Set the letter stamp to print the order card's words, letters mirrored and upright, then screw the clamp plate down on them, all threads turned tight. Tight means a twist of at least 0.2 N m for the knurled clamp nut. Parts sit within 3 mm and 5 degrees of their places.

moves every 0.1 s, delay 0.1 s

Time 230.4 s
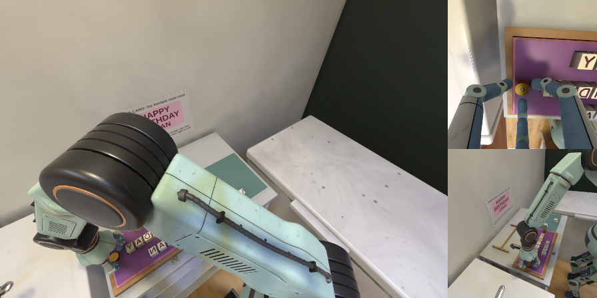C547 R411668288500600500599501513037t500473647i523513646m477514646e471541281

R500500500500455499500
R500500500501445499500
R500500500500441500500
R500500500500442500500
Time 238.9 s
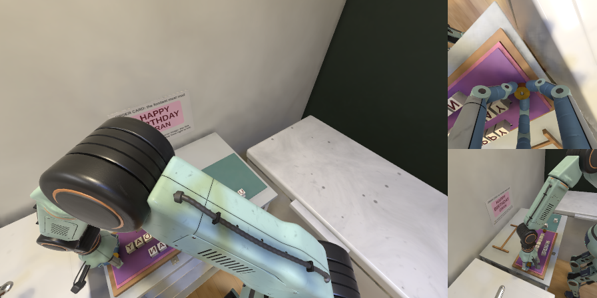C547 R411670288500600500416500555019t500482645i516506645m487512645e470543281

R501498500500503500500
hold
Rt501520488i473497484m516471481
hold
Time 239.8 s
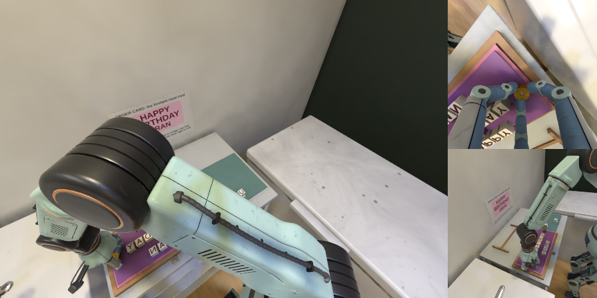C547 R411670288500600500420500560019t500483644i514509645m482507645e470543281

R500499500500508500500
R501498500500509501500
R501498500500509501500i475495486m520476482
hold
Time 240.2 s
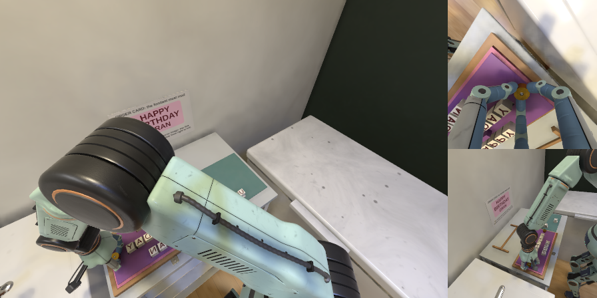C547 R411670288500600500425499567019t500483644i514509645m482507645e470543281

hold
Rm521477481
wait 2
Rt500510495i487496494m513489492
Rt500499500i499500500m501500500
Rt500498500i502501500m498501500
R500499500t500496500i503502500m496501500
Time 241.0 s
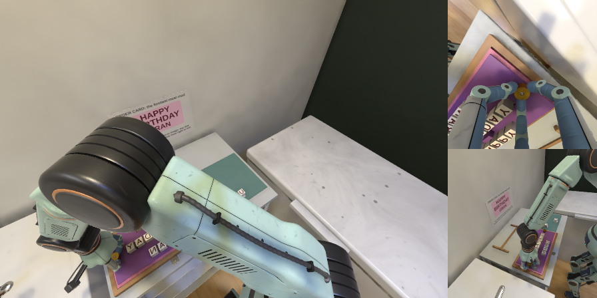C547 R411670288500600500427499569021t500482645i515509646m482508645e470543281

Rt500493501i506505500m494502500
Rt500492501i508505500m494504500
Ri506504501m496504501
Rt500497501
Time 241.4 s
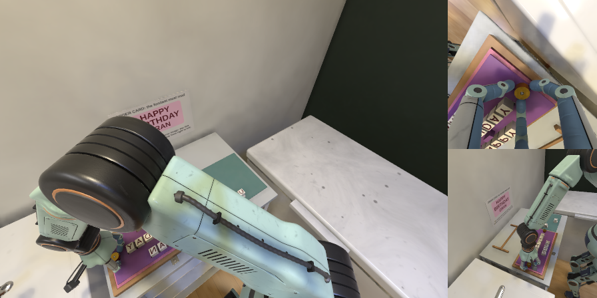C547 R411670288499600500428499569034t500475646i521513646m477511646e470543281

Rm500502501
hold
Rt500499500i501500500
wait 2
R500492500
R501485501
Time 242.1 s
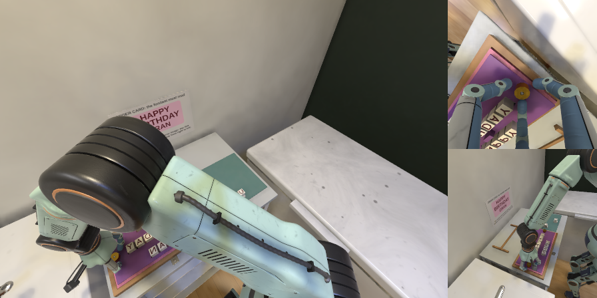C547 R411670288500600500428499569041t500471646i525514646m475514647e470543281

R506483504500502500500
R514485509500503499500
R526490518500505500500t500504499i494496498m507496498
R538495527500507500500t500502500i498499500m502499500
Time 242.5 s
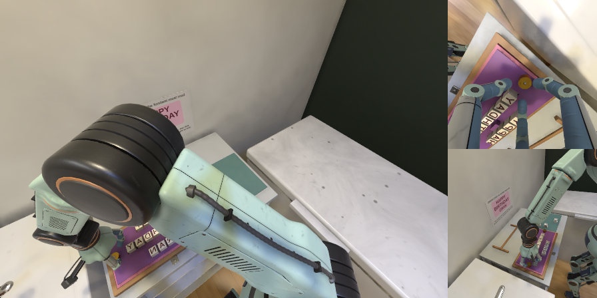C547 R414663290500600500429500571042t500471646i525514646m475514647e474538282

R546498533499509500500t500506498i492496497m508495497
R549500535500510499500t500499501i501501501m499501501
R550501534500510499500t500499501m498501501
R549500534500510499500
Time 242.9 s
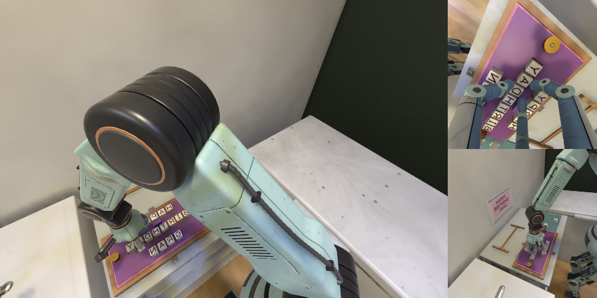C547 R432662303499600500439500579030t500475645i520512645m481511645e484531288

R550500535500510500500
R549500534500510500500m499501500
R548500533501509499500
R544500531501509499500
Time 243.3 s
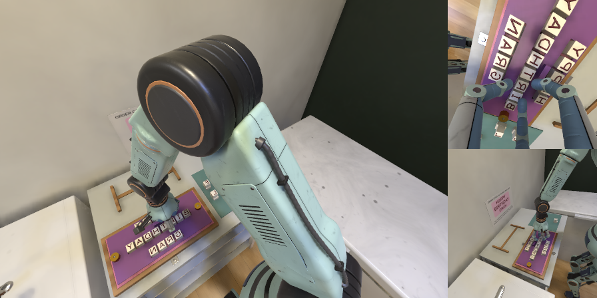C547 R454662318499600499452500588037t500473647i523513646m478513647e496526296

R538501528500508499500
R531501522500506499500
R522501516501504499500
R513501509501502499500
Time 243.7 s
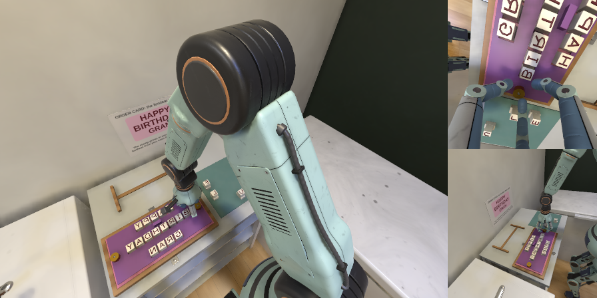C547 R471662330499600499462500593037t500473647i523513646m477513647e504524301

R506501504
R502500502500501500500
R500500500
hold
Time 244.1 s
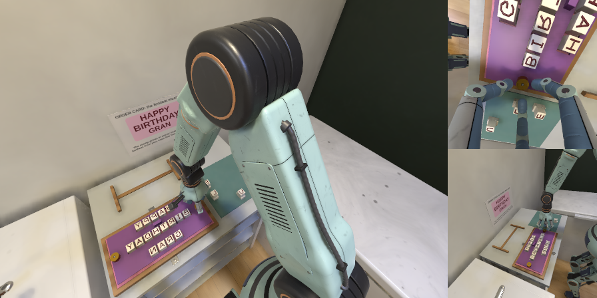C547 R474663333500600500464500593037t500473647i523513646m477513647e505524302

hold
hold
R500509501500499500500
R500517501
R500518501
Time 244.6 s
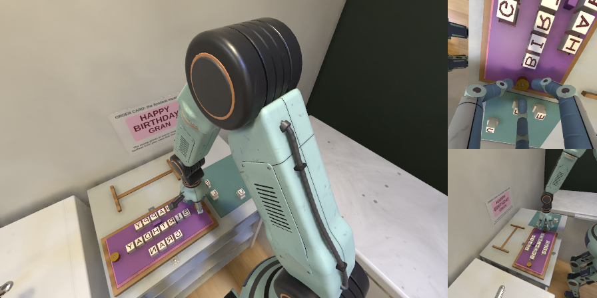C547 R474664333500600500464500593037t500473647i523513646m477513647e504525303

R500513500
R500507500
hold
R500501500t500506500i495497500m505497500
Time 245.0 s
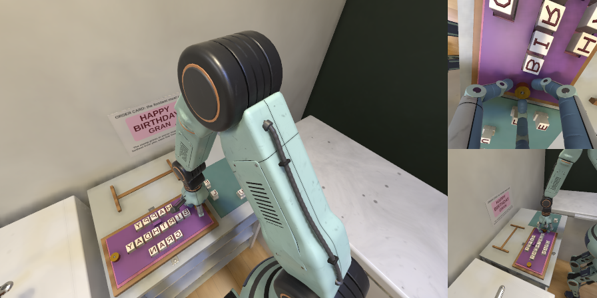C547 R474670333500600500464500593037t500473647i523513646m477513647e502528306

Rt500512500i490494500m510494500
Rt500512500i490494500m510494500
Rt500504499i494497498m506497498
Rt500511493i484491490m516491490
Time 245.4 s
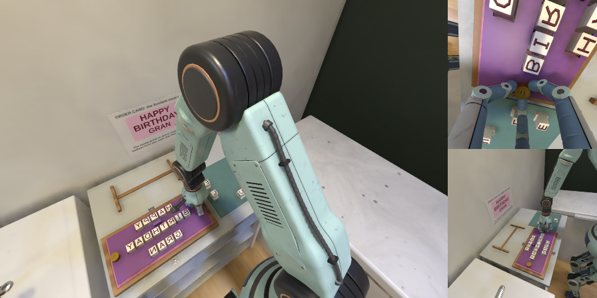C547 R474670333500600500464500593023t500481647i517510647m483510648e502528306

R500502500500500499500t500520488i474485481m526485481
Rt500522487i472484480m529483479
R500500500500504500500m529484479
R500500500500508500500t500521488i473486481
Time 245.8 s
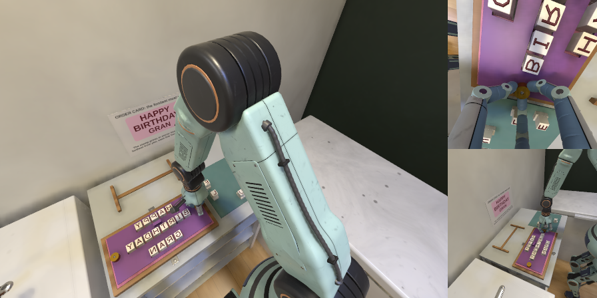C547 R474670333500600500464500593020t500482646i516508646m483509646e501528306

R500500500500510500500
R500500500499511501500i472487481m526483481
R500500500499511501500
R500500500500511500500
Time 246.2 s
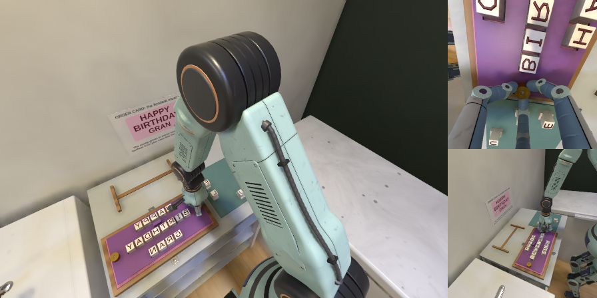C547 R474670333500600500477500597019t500483645i517507646m486511645e501528306

R500500500500511500500i471488481m523481481
R500500500500511500500
R500500500500511500500
R499500500500510499500i469491480m520479482
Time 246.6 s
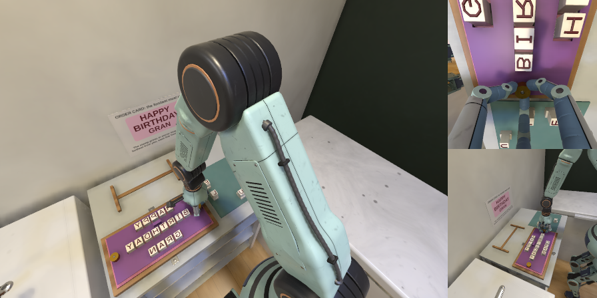C547 R474670333500600500493500600019t500483645i518506646m488512645e501528307

R499500500500507499500
Ri468493480m519476482
hold
Rm518475482
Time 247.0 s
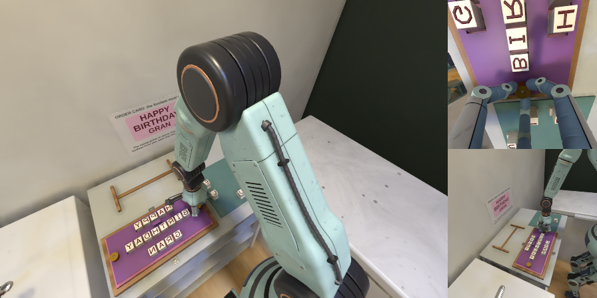C547 R474670333500600500502500600019t500483645i518505645m489513645e501528306

Rt501521488i467494480m517474482
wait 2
Rt501521488i466495480m517473482
hold
Rt501521488i466496480m516472482
hold
Rt501521488i466497480m516471481
Rt501516491i474493485m515478486
Rt500506498i491498497m505493497
Rt500499500i502499500m499501500
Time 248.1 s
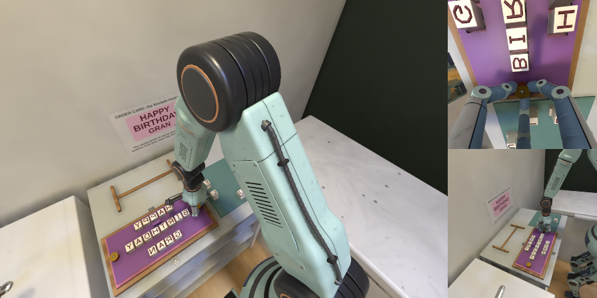C547 R474670333500600500502500600019t500482645i516509645m488512645e501528306

R500500500t500497500i503500500m497502500
Rt500496500i504502500m496502500
Rt500491500i507505500m489503500
Rt500490501i508507501m490501501
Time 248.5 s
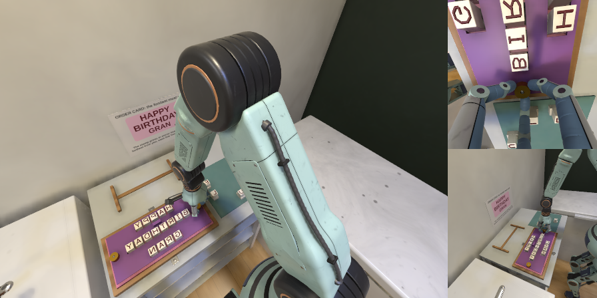C547 R474670333500600500503500600026t500479646i519508646m486514645e501528306

Rt500490501i507507501
Rt500493501i505506501
Ri504504501
Rt500501500i498499500m502498500
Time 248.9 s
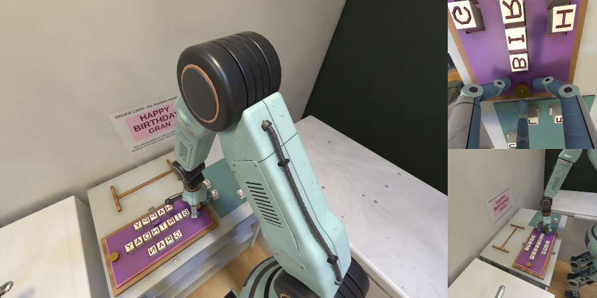C547 R474670333500600500503500600044t500468646i526515646m476515646e501528306

Rt500509498i489493497m509493497
Rt500517495i481488492m518489492
Rt500518493i479487489m520488489
Rt500495502i507504503m491505503
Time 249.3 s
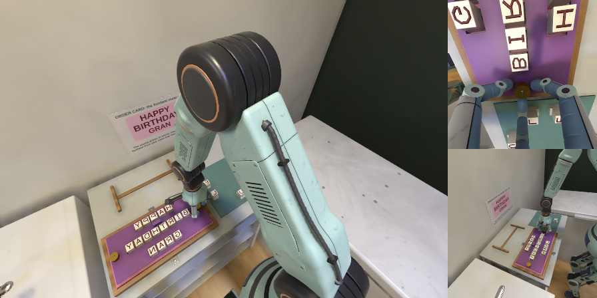C547 R474670333500600500503500600026t500476645i518510644m484509644e501528306

Rt500490504i511507504m488508504
Rt500489505i512508505m486509505
Rt500495502i506504502m494504502
Rm500501500
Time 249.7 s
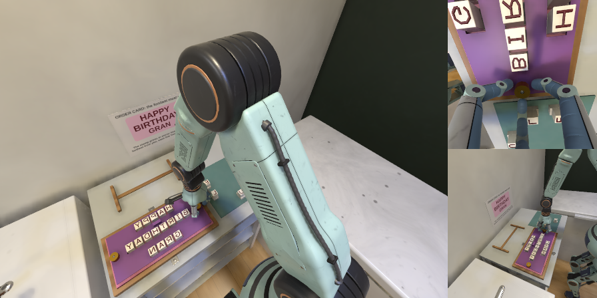C547 R474670333500600500503500600040t500473646i524514646m475514647e501528306

Rm502499499
Rt500498500
hold
R500497500
R500490500
R501479500t500501500i499500500
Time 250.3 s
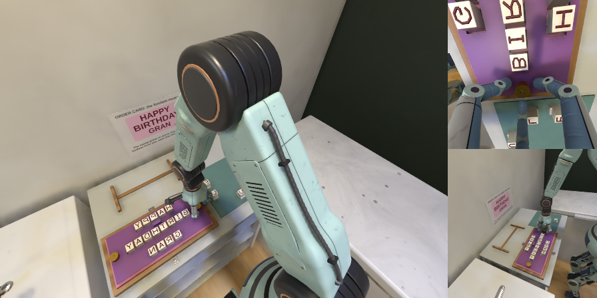C547 R474669333500600500503500600044t500470647i526515647m474515647e502528306

R502468499i499499500
R505463499t500489500i509505500m490506500
R509461498t500476500i520511500m479512500
R515460498500500500500t500472500i525514500m475514500
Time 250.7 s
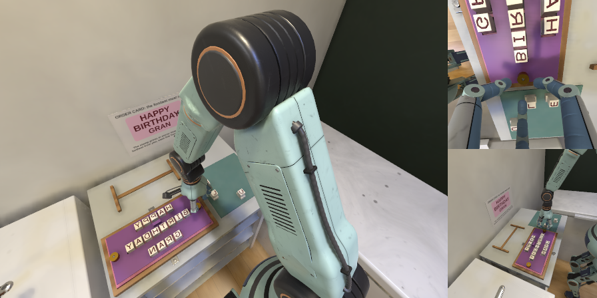C547 R475657333500600500503500600047t500468647i527516647m473516647e509521299

R520462497
R522467496i510506499
R521471496
R517478497
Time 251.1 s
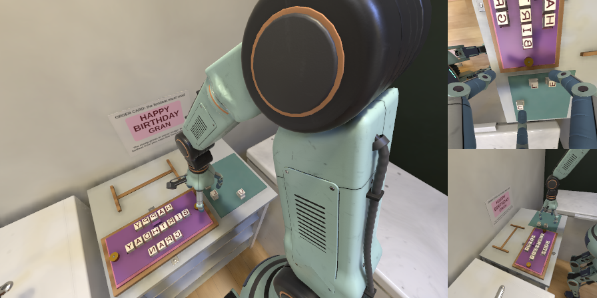C547 R483641331500600500503500600101t500441647i551529647m449529647e521512288

R511485498
R506492499
hold
hold
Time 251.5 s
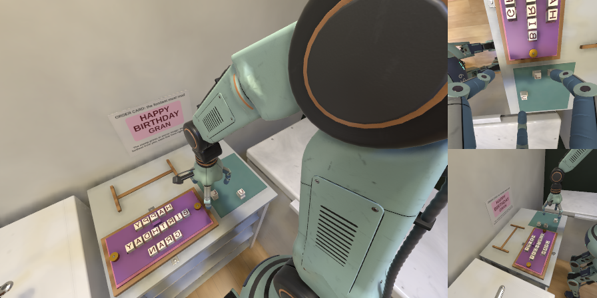C547 R488633330500600500503500600103t500441647i552530647m448530647e527510281

R500500500
hold
hold
hold
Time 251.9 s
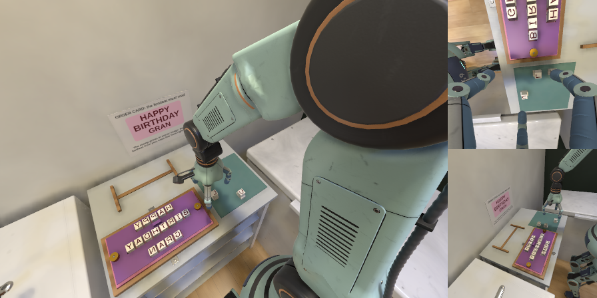C547 R489633330500600500503500600103t500441647i552530647m448530647e527510281

hold
hold
hold
hold
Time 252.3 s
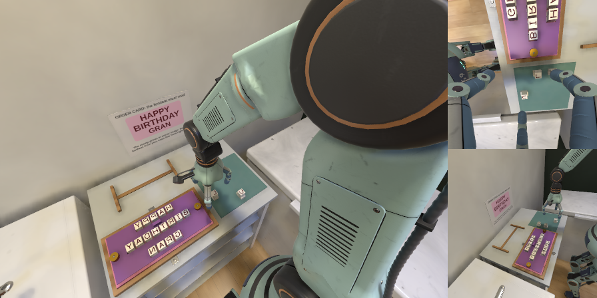C547 R489633330500600500503500600103t500441647i552530647m448530647e527510281

done
